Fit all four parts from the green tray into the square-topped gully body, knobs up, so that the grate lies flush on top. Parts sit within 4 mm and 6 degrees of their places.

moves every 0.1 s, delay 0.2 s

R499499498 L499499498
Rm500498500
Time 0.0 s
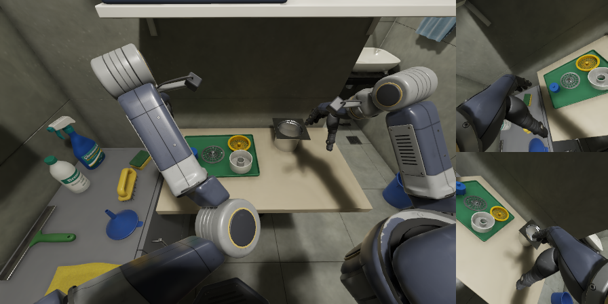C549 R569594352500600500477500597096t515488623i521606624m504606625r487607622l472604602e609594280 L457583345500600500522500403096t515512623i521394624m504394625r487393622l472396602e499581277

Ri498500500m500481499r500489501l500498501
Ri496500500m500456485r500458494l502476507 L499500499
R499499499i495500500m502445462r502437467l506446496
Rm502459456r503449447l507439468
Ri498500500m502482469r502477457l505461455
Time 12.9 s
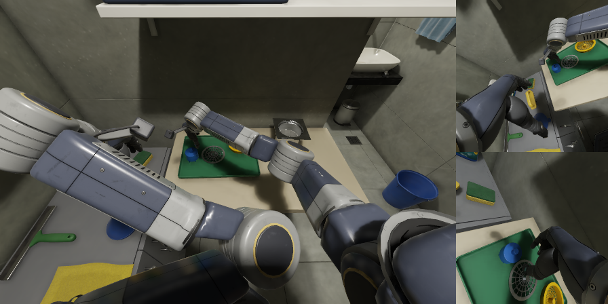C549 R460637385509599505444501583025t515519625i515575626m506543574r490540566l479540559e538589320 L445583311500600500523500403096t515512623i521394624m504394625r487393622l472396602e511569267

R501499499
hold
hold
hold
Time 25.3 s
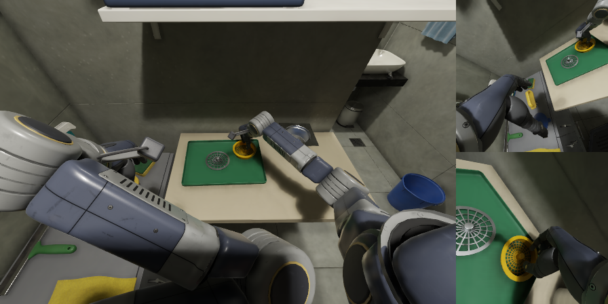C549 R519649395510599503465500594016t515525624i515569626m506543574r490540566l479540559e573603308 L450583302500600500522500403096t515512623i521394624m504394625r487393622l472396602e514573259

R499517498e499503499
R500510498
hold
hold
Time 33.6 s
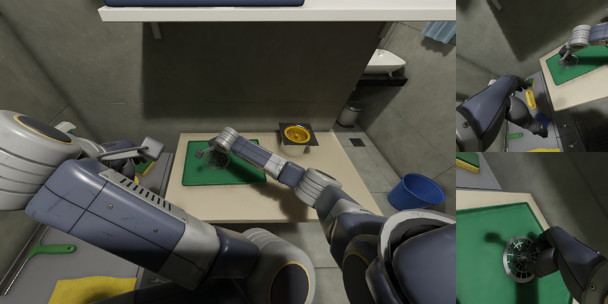C549 R487657381509599505452500588016t515525625i515569625m506544574r490540566l478539560e559606310 L450583302500600500523500403096t515512623i521394624m504394625r487393622l472396602e514573259

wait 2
Rt500506500i500495500
hold
Rt500506500i500495500
Rt499505500i500495500
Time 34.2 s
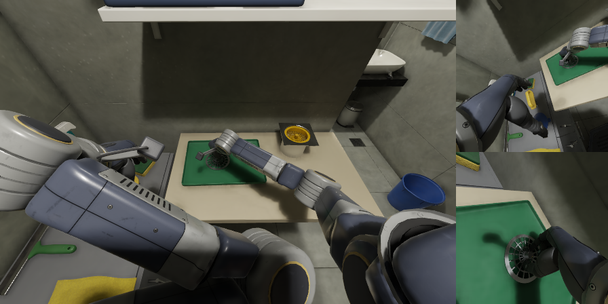C549 R487658381509599505452500588012t515528625i515567626m506544574r490540566l478539560e559607310 L450583302500600500523500403096t515512623i521394624m504394625r487393622l472396602e514573259

Rt499505500i500495500
Rt499505500i500495500
Rt500503499i500497499
Rt501509497i501491497m500500498r500500498l501501498
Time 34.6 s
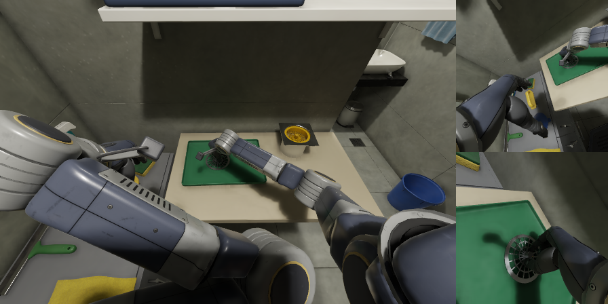C549 R487658381509599505452500588004t515533625i515562626m506544574r490540566l478539560e559607310 L450583302500600500523500403096t515512623i521394624m504394625r487393622l472396602e514573259

Rt502514495i503486495m500500497r500500497
Rt502516494i503484494l501500497
R500492499t502516494i503484494m500500497r500500497l501500497
R501480499m500500497r500500497
R508467501500501500500m500500497r500500497l500500498e510489507
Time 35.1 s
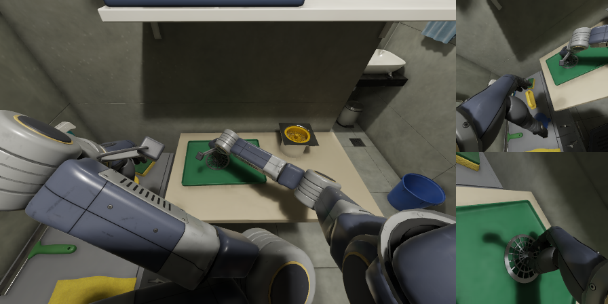C549 R487658381509599505452500588002t515535624i516560625m506544572r490540563l479539557e559607310 L450583302500600500523500403096t515512623i521394624m504394625r487393622l472396602e514573258

R520459503500502500500m500500497r500500497l500500498e517487506
R532460505500504500500e521489502
R541465508500505500500m500500497r500501497l500501498e524490499
R547472509500506500500e525492496
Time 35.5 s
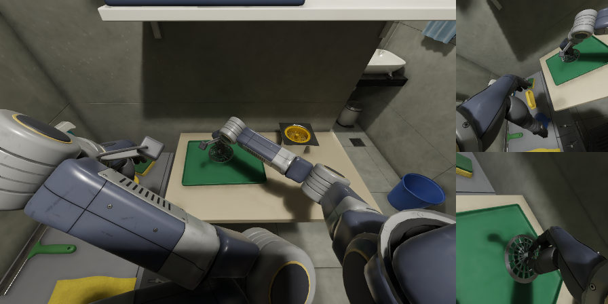C549 R495642382509599505455500589002t515535624i516560625m506544568r490540559l479539554e566602311 L450582302500600500522500403096t515512623i521394624m504394625r487393622l472396602e514573259

R549477509500507500500m500500497l500501498e524494494
R550481509500507500500e523495493
R551483510500507500500m500501497r500501499l500501499e522495493
R552486510500508500500e520495492
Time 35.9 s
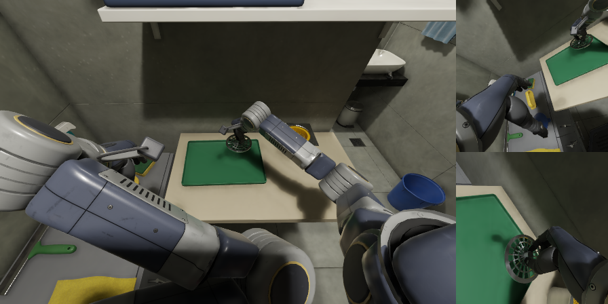C549 R516632387509599504464499593002t515535624i516560625m507544565r490541557l478541552e577600309 L450583302500600500523500403096t515512623i521394624m504394625r487393622l472396602e514573258

R552489510500508499500e518495492
R553490510500508499500r499501499l500501499e517495492
R553492510500508500500e516494493
R552494510500507500500e515494493
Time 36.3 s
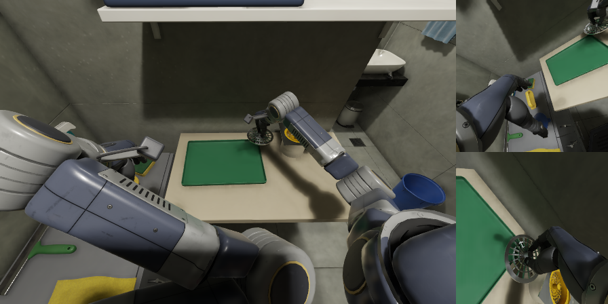C549 R540627392510599503475500597002t515535624i516560625m507545562r490542557l478542551e586598305 L450583302500600500522500403096t515512623i521394624m504394625r487393622l472396602e514573259

R553496510500506500500e513494494
R552498509500506500500e512494494
R551501509500505499500
R543505508500503499500
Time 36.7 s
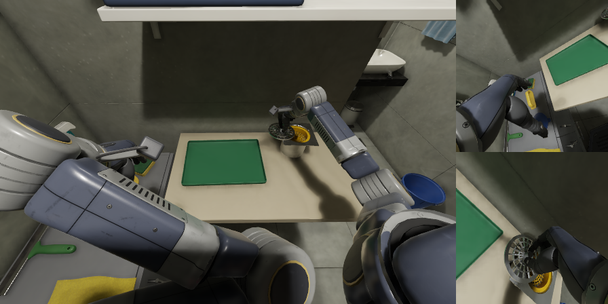C549 R563626397510599501485500599002t515535624i516560625m507545562r490542556l478542551e592595301 L450583302500600500523500403096t515512623i521394624m504394625r487393622l472396602e514572259

R531509505501502500500
R516509502501501500500
R505504500
R500499499
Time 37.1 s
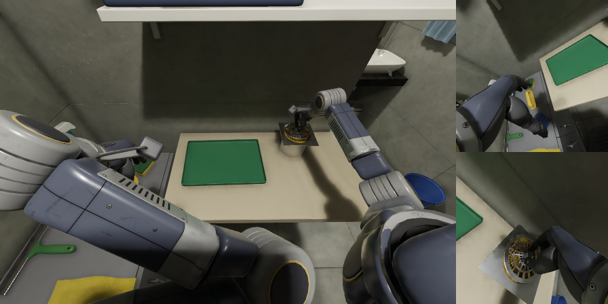C549 R577629400510599501489500599002t515535624i516560625m507545562r490542556l478542551e594595300 L450583302500600500522500403096t515512623i521394624m504394625r487393622l472396602e513572259

hold
hold
R500503498502500500500
R500507498503500500500
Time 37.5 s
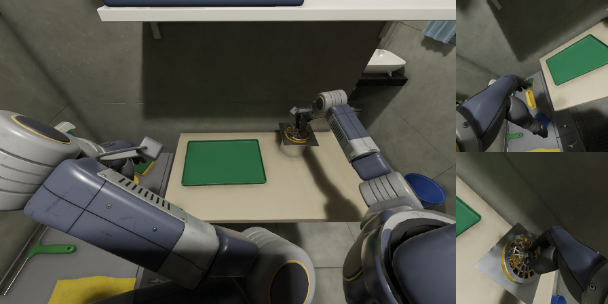C549 R578630401510599502489500599002t515535624i516560625m507545562r490542556l478542551e594595300 L450583302500600500523500403096t515512623i521394624m504394625r487393622l472396602e514572259

R500508498
R499506498501500500500
R499503499t503516495r500501500
R499500499
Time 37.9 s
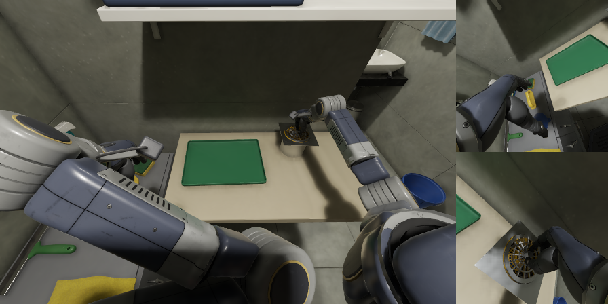C549 R578633401510599504489497599002t515535624i516560625m507545562r490542556l478542551e594598298 L450583302500600500522500403096t515512623i521394624m504394625r487393622l472396602e513572259

hold
hold
Rt501508498i500492498
Rt499500500i500499500
